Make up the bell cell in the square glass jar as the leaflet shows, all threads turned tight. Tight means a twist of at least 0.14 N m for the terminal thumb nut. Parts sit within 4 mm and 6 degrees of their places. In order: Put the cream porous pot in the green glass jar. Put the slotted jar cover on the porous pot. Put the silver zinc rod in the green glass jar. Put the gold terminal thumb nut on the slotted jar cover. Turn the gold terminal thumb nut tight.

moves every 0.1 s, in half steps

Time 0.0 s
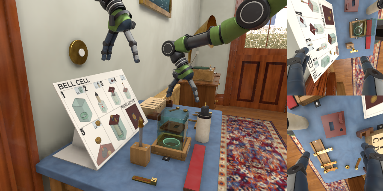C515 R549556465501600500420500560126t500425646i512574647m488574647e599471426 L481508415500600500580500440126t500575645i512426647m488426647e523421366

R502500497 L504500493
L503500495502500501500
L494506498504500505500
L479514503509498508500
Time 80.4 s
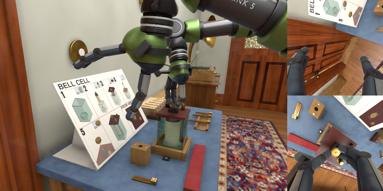C515 R529546404498598518483482597016t500483645i512516646m488517646e612470406 L483520344431571516569571484126t500575645i512426647m488426647e590495319

R499500502498646503500
R498500503499646502500
R498500503501644503500
R498500503501632503500
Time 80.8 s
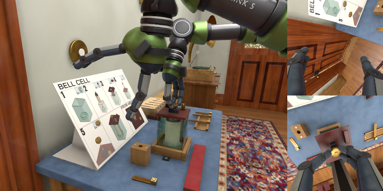C515 R529546404513598513564481574016t500483645i512516646m488517646e618476405 L483520344431571516569571484126t500575645i512426647m488426647e590495319

R498500503499612504500
R498500503499572504500
R499500502502536504500t500514495i500489496
hold
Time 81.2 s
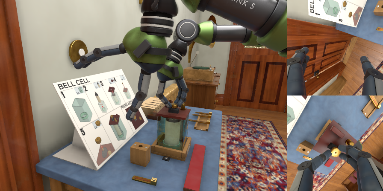C515 R528546405517598505593482533016t500483645i512516646m488517646e621479404 L483520345431571516569571484126t500575645i512426647m488426647e590495319

hold
hold
R503500499t500510496i500491497m500492497
R506500499500498500500t500504499i500497499m500497499
R506500499500496500500t500499500i500501500m500501500
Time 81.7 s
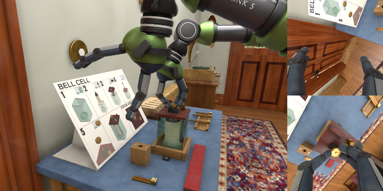C515 R528546405516598506593483532017t500483645i512516646m488517646e622479404 L483520345431571516569571484126t500575645i512426647m488426647e590495319

R506500499500488500500t500498500i500502500m500502500
R504500498500460500500t500497500i500503500m500503500
R507500497500426500500t500496500i500504500m500504500
R507500497500392500500t500493500i500507500m500506500
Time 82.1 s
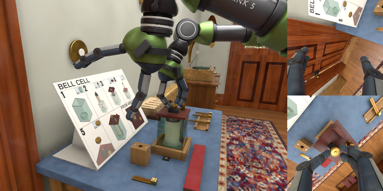C515 R528546404515598510584482551023t500479645i512520646m488520646e621478404 L483520344431571516569571484126t500575645i512426647m488426647e590495319

R507500500500370500500t500492500
R506500499497360501500t500495500m500504500
R507500500497354501500t500498500
R506500499497354501500
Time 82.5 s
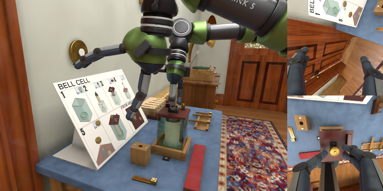C515 R529546404504598518520482596035t500472645i512525646m488525646e616474406 L483520345431571516569571484126t500575645i512426647m488426647e590495319

R506500502498352499500t500501500
R506500502498354499500
R506498502498354499500
R507500504500354500500
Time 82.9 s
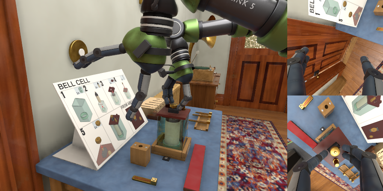C515 R529546405489598513437482576035t500473645i512525646m488525646e609467406 L483520344431571516569571484126t500575645i512426647m488426647e590495319

R507500504500352500500
R505500503501352498500
R502498504501352498500
R502498504501354498500
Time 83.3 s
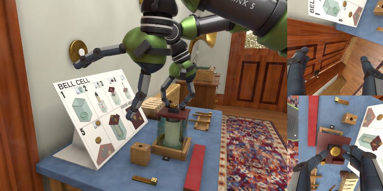C515 R529546405482598499402482498035t500473645i512525646m488525646e604462404 L483520344431571516569571484126t500575645i512426647m488426647e590495319

R501500503502354501500
R501500503502352501500
R501502503502352501500
R499500502503352499500
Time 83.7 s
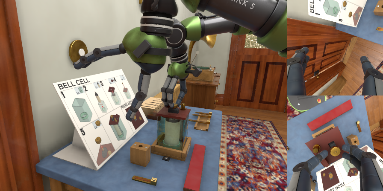C515 R528546406489598485440482422035t500473645i512525646m488525646e608467401 L483520344431571516569571484126t500575645i512426647m488426647e590495319

R500502500502352501500
R500502500502354501500
R498500499502354501500
R499500497502354504500
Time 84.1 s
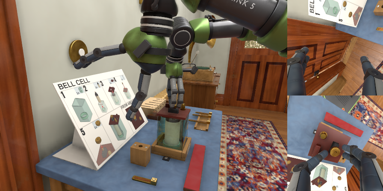C515 R528546405505598482523482404035t500473645i512525646m488525646e615473400 L483520344431571516569571484126t500575645i512426647m488426647e590495319

R499500497501356503500
R501502498501368503500
R500500500501388503500
R500500500501428503500
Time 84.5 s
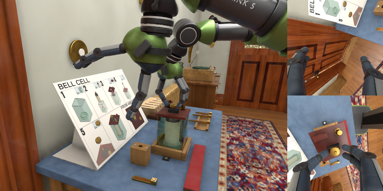C515 R528546405516598491585482451035t500473645i512525646m488525646e620478402 L483520344431571516569571484126t500575645i512426647m488426647e590495319

R502502501501464503500
hold
hold
hold
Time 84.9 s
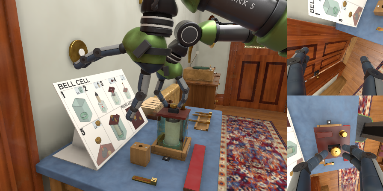C515 R528546405516599494592483465035t500473645i512525646m488525646e621479402 L483520344431571516569571484126t500575645i512426647m488426647e590495319

R503500499t500503500i500496500m500496500
R503500499500502500500t500511500i500489500m500489500
R503500499500504500500t500511500i500489500m500489500
R503500499500506500500t500511500i500489500m500489500
Rt500504499i500497499m500497499
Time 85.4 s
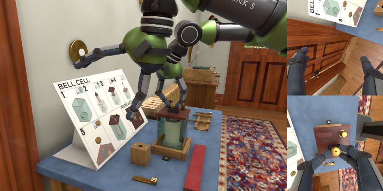C515 R528546405516599494591483463018t500481646i512518647m488517647e621479402 L483520344431571516569571484126t500575645i512426647m488426647e590495319

R503502499500506500500t500513494i500489495m500491496
R503502499500510500500t500523487i500481491m500484492
R503502499500520500500t500525486i500479490m500482491
R503500502500544500500t500525487i500477490m500480492
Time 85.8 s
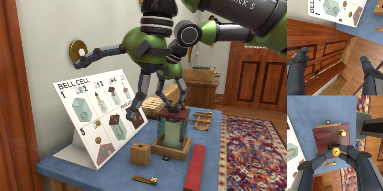C515 R528546405516599493589483457014t500484644i512517646m488515646e621478402 L483520345431571516569571484126t500575645i512426647m488426647e590495319

R505498503500570500500t500519491i500480492m500485494
R505498503500596500500t500519492
R505500503500614500500
R507500504500626500500t500521491i500479492m500484494
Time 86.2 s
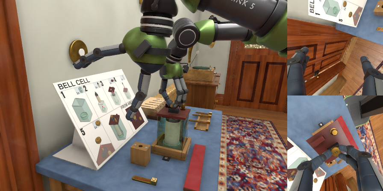C515 R528546405510598485556482419015t500484644i512517646m488515646e618476401 L483520345431571516569571484126t500575645i512426647m488426647e590495319

R507500504500630500500t500524488i500477490m500482492
R508500503501632498500t500527486i500475489m500479491
R508500503501632498500t500528485i500474488m500478490
R508500503501632498500
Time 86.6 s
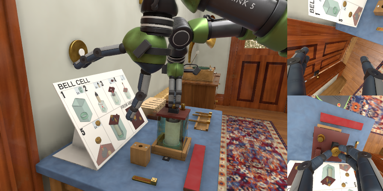C515 R528546405496598483481482403014t500484644i512517646m488514646e612471400 L483520344431571516569571484126t500575645i512426647m488426647e590495319

R509500501501630498500m500479490
R507500500501630498500
R507498500500628500500
R507498500498618499500
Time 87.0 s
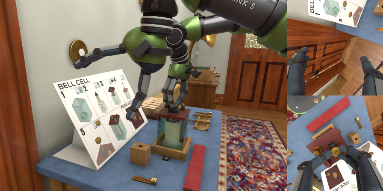C515 R529546405485598491418483445014t500484644i512517646m488514646e606464401 L483520344431571516569571484126t500575645i512426647m488426647e590495319

R507498500498606499500
R506498499498596499500t500525487i500475488m500481491
R506498499498592499500t500519491i500480491m500485494
R504498498500586500500t500519492i500480492m500486494
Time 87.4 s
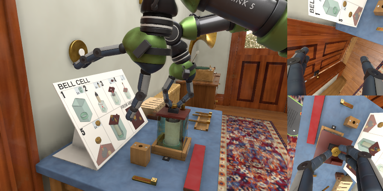C515 R529546405483598501402483503014t500484644i512517646m488514646e604462404 L483520344431571516569571484126t500575645i512426647m488426647e590495319

R504498498500578500500t500522490i500478490m500483493
R504500498500568500500t500525488i500476489m500481491
R504500501498558499500t500528485i500474487m500478490
R504500501498538499500
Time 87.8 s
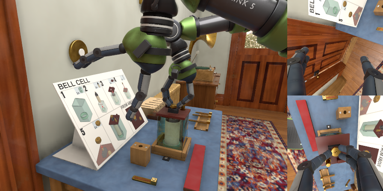C515 R529546404485599508412483543014t500484644i512516646m488515646e605463405 L483520344431571516569571484126t500575645i512426647m488426647e590495319

Ri500475488m500477489
hold
hold
hold
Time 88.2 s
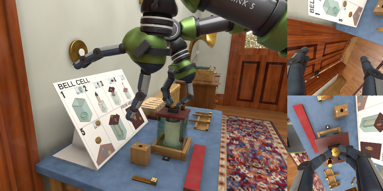C515 R529546404486599509415483551014t500484644i512516646m488515646e605463405 L483520344431571516569571484126t500575645i512426647m488426647e590495319

R506502502502516501500
R506502502502530501500
R506502502500540500500
R504504501500540500500
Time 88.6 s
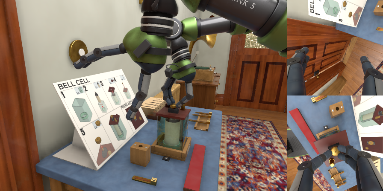C515 R529546404487598511425483564012t500484644i512515645m488513645e607465405 L483520344431571516569571484126t500575645i512426647m488426647e590495319

R504504501498528499500
hold
R505504503498506499500
hold
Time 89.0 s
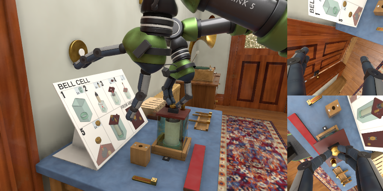C515 R529546404488599512431483571012t500484644i512514645m488513645e608466406 L483520344431571516569571484126t500575645i512426647m488426647e590495319

hold
R504504501500516500500
R504504501500530500500
R504504501500540500500
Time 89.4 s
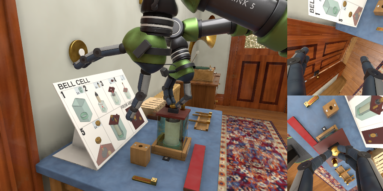C515 R529545404489598513439483577012t500484644i512514645m488514645e608467406 L483520344431571516569571484126t500575645i512426647m488426647e590495319

R504504501501540498500i500478490
R505506503499530497500
Rt500525487m500477489
R506510506500506500500
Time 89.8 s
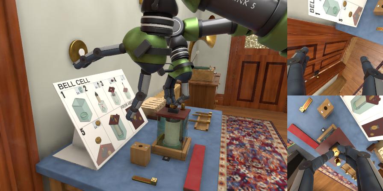C515 R529545404492599514451484586007t500490641i512514646m488515646e609467406 L483520344431571516569571484126t500575645i512426647m488426647e590495319

hold
hold
R507510504502516501500
R507510504502532501500
R506510506502542501500
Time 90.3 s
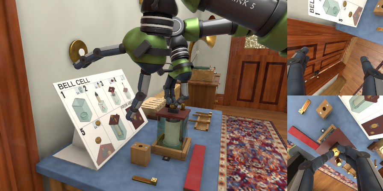C515 R529545404492599515458483589007t500490641i512513646m488516646e610469406 L483520344431571516569571484126t500575645i512426647m488426647e590495319

R506510506501542498500
R508510505501532498500
hold
hold
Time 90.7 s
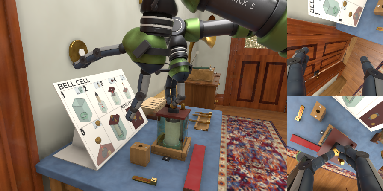C515 R528545403496599515474484595007t500490640i512512646m488516646e611470406 L483520344431571516569571484126t500575645i512426647m488426647e590495319

hold
hold
R508510505503496499500
R506512506503486499500
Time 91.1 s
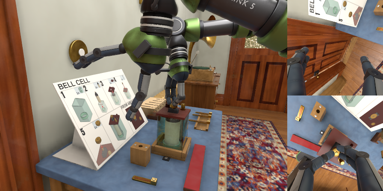C515 R528545403496599515473484595007t500490640i512512646m488516646e611470406 L483520344431571516569571484126t500575645i512426647m488426647e590495319

R506512506503478499500
R507510507502472501500
R506512506502470501500
R506512506502474501500
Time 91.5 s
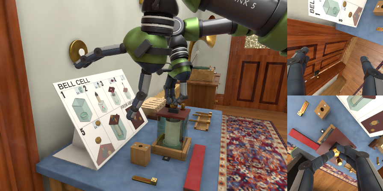C515 R529545404493599515459484590006t500490640i512512646m488516647e609468406 L483520345431571516569571484126t500575645i512426647m488426647e590495319

R505512503502482501500
hold
hold
hold
R504512505503504499500
